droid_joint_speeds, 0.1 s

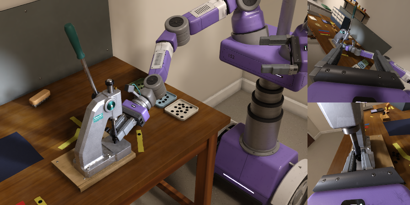R joints 26 95 60 55 8 -26 86, 793 -102 82, 93 13 -35, 14 -99 0, 20. L joints 22 14 -10 122 84 71 56, 461 199 361, 61 -79 -7, -72 -58 37, 94. Torso joints 198. Camera 1369 690 887, -56 -60 -57, -72 69 -2

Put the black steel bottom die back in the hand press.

[-0.29, -0.29, -0.50, -0.21, 1.21, 0.13, -0.45, 1.00, 0.00, -0.01, 0.00, 0.01, 0.00, 0.01, 0.00, 0.00, 0.000]
